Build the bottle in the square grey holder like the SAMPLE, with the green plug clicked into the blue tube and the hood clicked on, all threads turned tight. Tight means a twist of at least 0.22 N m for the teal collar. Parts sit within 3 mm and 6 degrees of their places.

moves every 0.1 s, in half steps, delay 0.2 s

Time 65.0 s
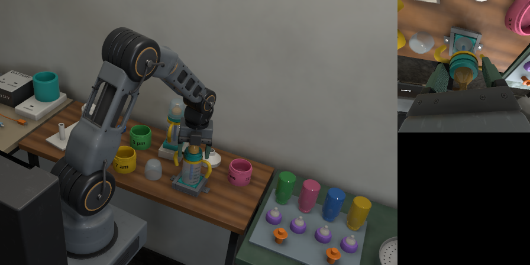C535 R516715527500600500600500499070e473611476

R500450500
R497434500501496502503
R488426504501492502500
R475432507500486500500
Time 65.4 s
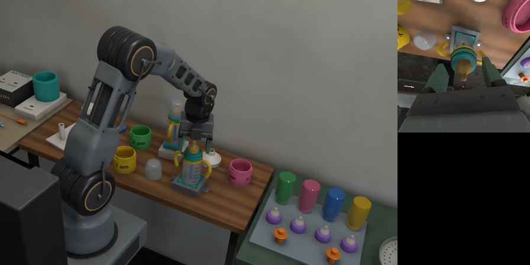C535 R515708527500600500600500499070e471609474

R452456513499480498500
R431484520500474500500
R416514524498470501500
R412532527500466500500
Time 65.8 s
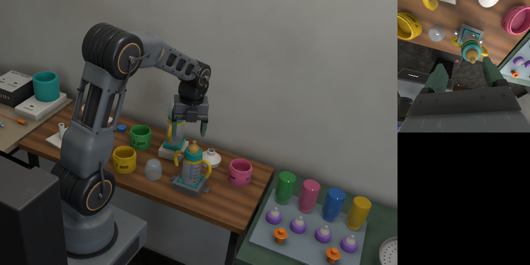C535 R506696529500600500599500513073e463605468

R418552525500464500500
R431568520501466502500
R453584515501466502500
R472592510501468502500
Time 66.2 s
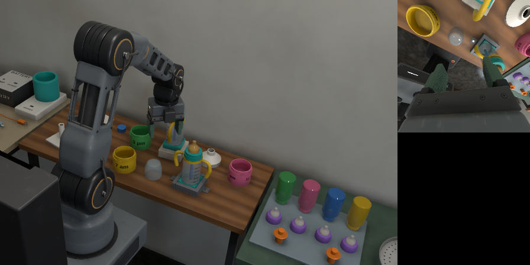C535 R491704534501600500594499535073e460605470

R488586504500472500500
R496570501500478500500
R500546500500484500500
R502526499
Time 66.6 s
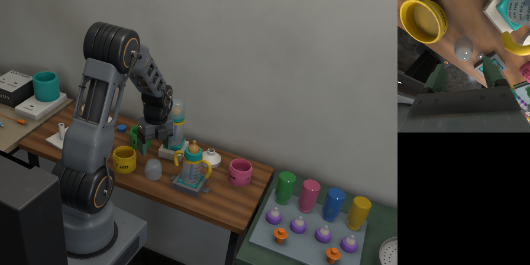C535 R485723536500600500583500556073e463611482

R502510499500496500500
R500502500
hold
hold
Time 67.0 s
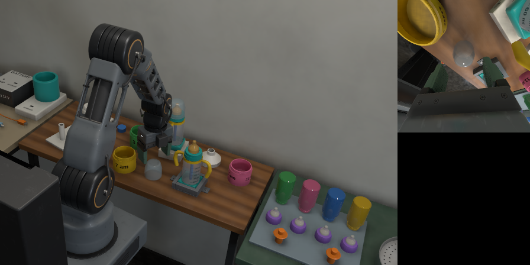C535 R485727536500600500581500559073e464612484

hold
R502516499
R502534499501500502500
R500550500
R501554502
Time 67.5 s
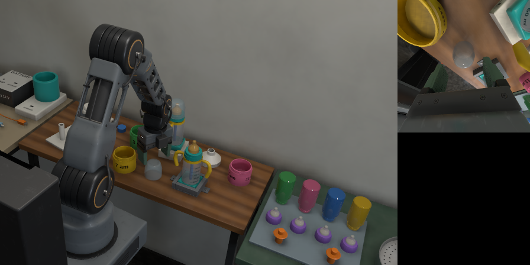C535 R485729535500600500581500559073e465612485

R500550500
R500542500
R500530500
R500520500
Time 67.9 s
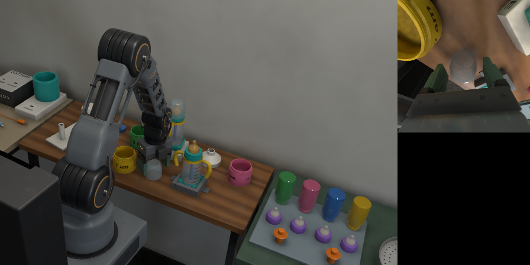C535 R485741535499600500581500559073e468619493

R500510500
hold
hold
R500500500500502500475
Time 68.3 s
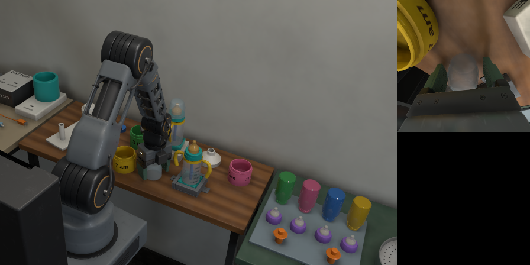C535 R485743536500600500581500559073e469620495

hold
R500500500500500500500
hold
hold
hold
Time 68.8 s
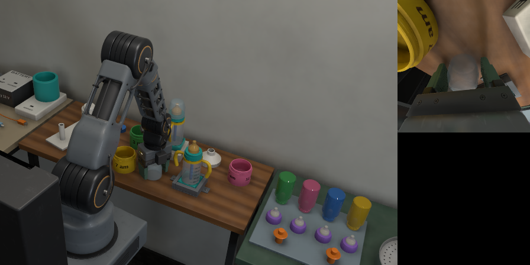C535 R485743536500600500581500559057e469620495

hold
hold
R502488499500500500495
R502474499
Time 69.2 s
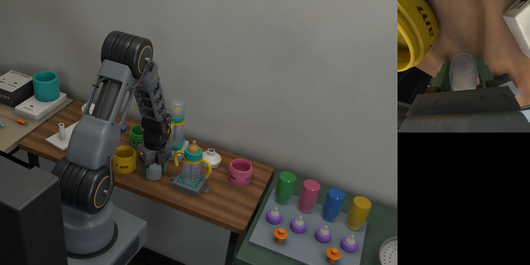C535 R485743536500600500581500559051e469620495

R502452499
R502434499
R503416497
R506406498
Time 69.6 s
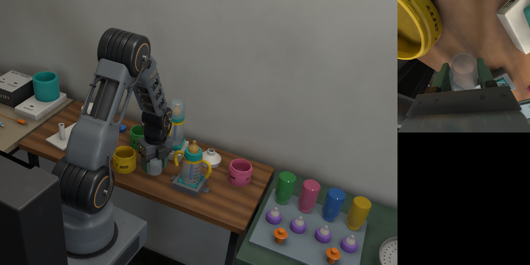C535 R486736535500600500581500559051e468617491

R512400496
R519400495
R527404491
R537410488
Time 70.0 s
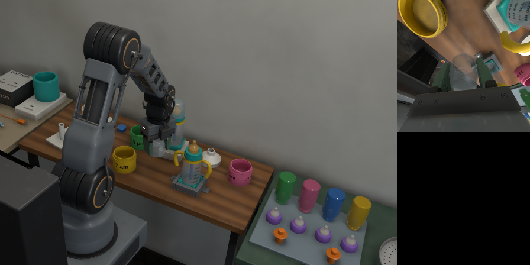C535 R487716535500600500581500559051e463609479

R553418486
R566434480
R576456477
R581476476
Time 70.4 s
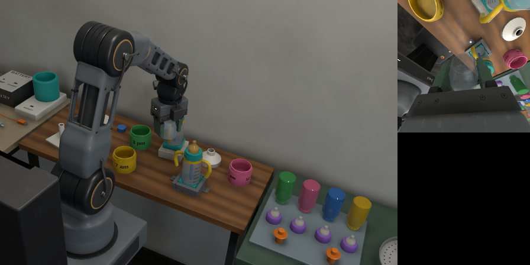C535 R496698532499600500581500559051e461605468

R571504479
R556524483
R534540491
R517544496
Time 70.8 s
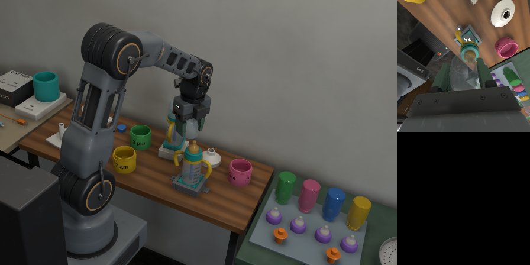C535 R513696527499600500581501559051e466606468

R507536499
R503522500
R500508500
hold
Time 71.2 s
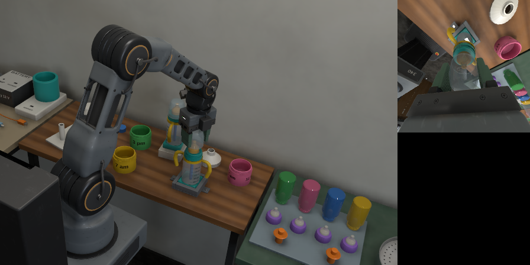C535 R516703527500600500581500559052e469607471

hold
R500500500500500500492
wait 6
R500516500
R500530503
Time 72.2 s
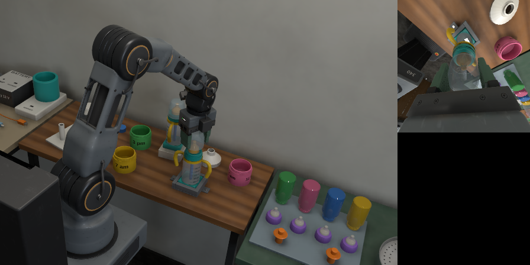C535 R515703526500600500581500559056e469608471

R500532503
R500524503
R500520500
R500522500
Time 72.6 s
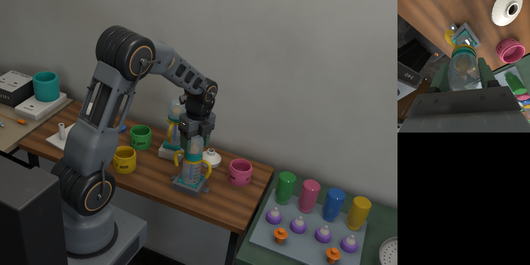C535 R515708527500600500581501559056e471609473

R500520500
R500522500
R500524500500500500500
hold
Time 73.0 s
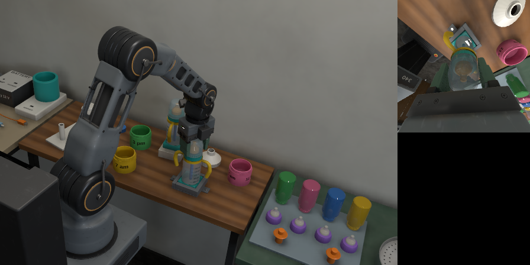C535 R515711527500600500581500559056e472609475

hold
R500512500
R500504500
R500500500
R500496500
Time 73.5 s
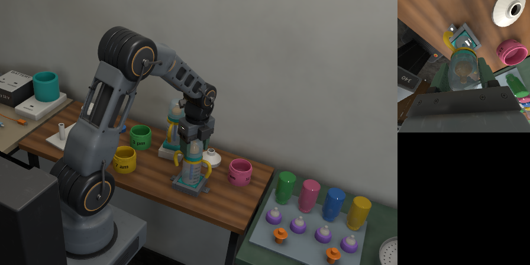C535 R515711527500600500581500559056e472609474

R500494500
hold
hold
hold
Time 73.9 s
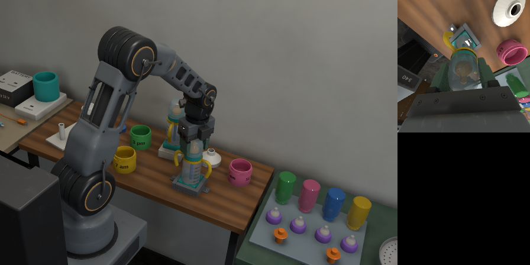C535 R515710527500600500581500559056e472609474

hold
R500502500
R500504500500500500517
hold
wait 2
